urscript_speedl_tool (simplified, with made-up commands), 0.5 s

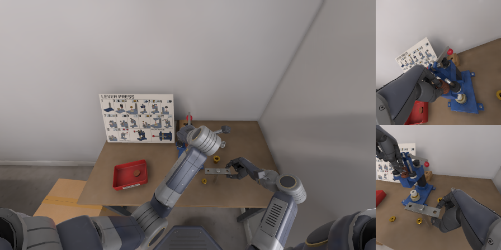R 181 616 262, -64 77 2, 3 1 100, 10, tips 17 30 124, 17 64 125, 6 45 62, -10 43 56, -22 42 51. L 10 535 365, -4 100 8, 41 9 -91, 0, tips 15 -41 124, 17 -54 125, 6 -44 71, -10 -40 63, -21 -39 57. Base. Head 0 49. Camera 752, 0 75 66, 100 0 0

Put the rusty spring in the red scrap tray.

right: speedl(in_tool([0.000, 0.000, 0.000, 0.00, 0.00, 0.00]), a=5)
right: rq_move(255)
right: set_thumb([0.000, 0.000, 0.000])
right: set_index([0.000, 0.000, 0.000])
right: set_middle([0.000, 0.000, 0.000])
right: set_ring([0.000, 0.000, 0.000])
right: set_little([0.000, 0.000, 0.000])
left: speedl(in_tool([0.000, -0.002, -0.016, 0.00, 0.00, 0.00]), a=5)
left: rq_move(255)
left: set_thumb([0.000, 0.000, 0.000])
left: set_index([0.000, 0.000, 0.000])
left: set_middle([0.000, 0.000, -0.009])
left: set_ring([0.000, -0.001, -0.009])
left: set_little([0.000, -0.002, -0.007])
set_base([0.000, 0.000, 0.000])
set_head([0.00, 0.00])
